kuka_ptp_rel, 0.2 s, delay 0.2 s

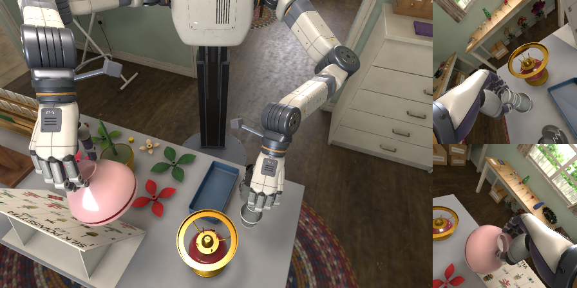R joints 101 35 -94 67 -101 64 -145, 741 -236 415, 0 3 -100, 100 0 0, 48, tips 15 16 124, 21 77 125, 5 82 125, -12 75 121, -28 77 109. L joints 66 30 -69 79 49 -62 33, 690 128 221, 0 0 -100, -97 26 0, 33, tips 15 -24 124, 21 -71 126, 4 -72 126, -12 -65 122, -28 -66 109. Torso joints 777. Base. Camera 1022 17 829, -64 0 -77, -1 100 1

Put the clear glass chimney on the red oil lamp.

R: PTP_REL {A1 -0.01, A2 0.06, A3 -0.01, A4 0.10, A5 -0.03, A6 -0.02, A7 0.05}
R: GRIP(32.9)
L: PTP_REL {A1 4.73, A2 -2.86, A3 0.71, A4 -2.79, A5 2.38, A6 -3.62, A7 -0.92}
L: GRIP(18.0)
